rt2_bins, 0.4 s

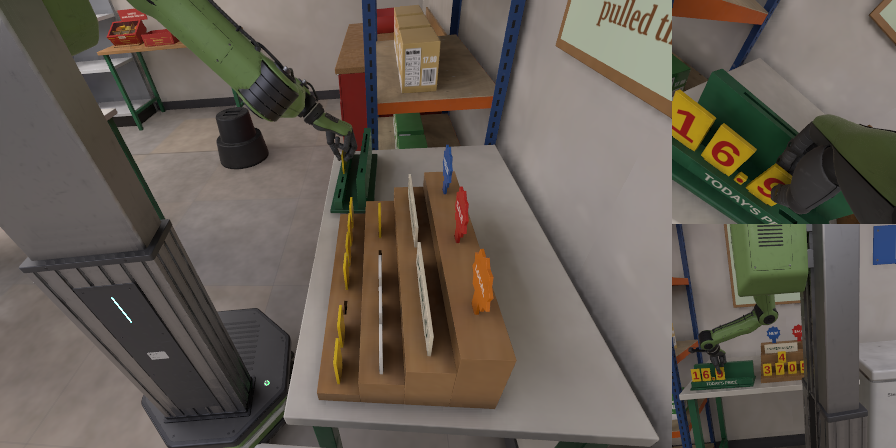R 270 -518 890, -10 -5 -99, -15 -99 7, 5, tips 15 36 124, 23 56 125, 7 56 125, -10 43 55. Base. Camera -655 -509 1387, 77 3 -63, -4 -99 -10

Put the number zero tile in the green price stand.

0 130 130 159 121 141 133 212 128 125 128 128 132 128 128 132 128 128 127 132 128 128 128
